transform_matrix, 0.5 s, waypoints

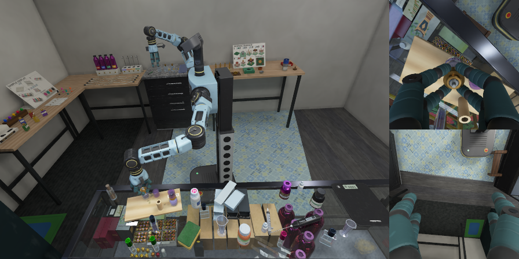R 352 -318 1336, 0 0 -100, 0 100 0, 112, tips 19 -66 131, 19 66 131, -19 66 131, -19 -66 131. L 431 575 975, 0 0 -100, -84 -54 -1, 5, tips 20 9 129, 19 -12 130, -19 -11 130, -19 11 130. Base. Camera 161 1226 1786, -3 -81 -59, -99 9 -8
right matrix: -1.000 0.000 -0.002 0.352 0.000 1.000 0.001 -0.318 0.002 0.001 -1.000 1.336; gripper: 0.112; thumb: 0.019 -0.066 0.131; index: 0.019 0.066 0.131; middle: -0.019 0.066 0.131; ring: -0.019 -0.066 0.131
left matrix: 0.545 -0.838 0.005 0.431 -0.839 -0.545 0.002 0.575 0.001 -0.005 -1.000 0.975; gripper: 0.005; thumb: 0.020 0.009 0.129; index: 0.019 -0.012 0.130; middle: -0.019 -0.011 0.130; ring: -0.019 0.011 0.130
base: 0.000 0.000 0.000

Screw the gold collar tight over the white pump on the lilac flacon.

right matrix: -1.000 0.000 -0.002 0.352 0.000 1.000 0.000 -0.317 0.002 0.000 -1.000 1.336
left matrix: 0.399 -0.917 0.004 0.432 -0.917 -0.399 0.002 0.577 0.000 -0.004 -1.000 0.975; gripper: 0.000; thumb: 0.018 0.000 0.126; index: 0.019 0.003 0.124; middle: -0.019 0.003 0.124; ring: -0.019 -0.002 0.124
